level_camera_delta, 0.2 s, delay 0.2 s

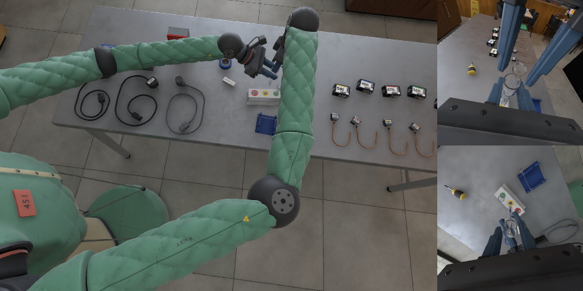R 231 745 545, -8 99 7, -53 2 -85, 34. L 231 794 547, 86 48 -19, -21 0 -98, 28. Camera 995, 2 95 30, 100 -2 0

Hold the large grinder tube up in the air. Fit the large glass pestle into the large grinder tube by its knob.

R526478462500500500500 L500523500500500500496
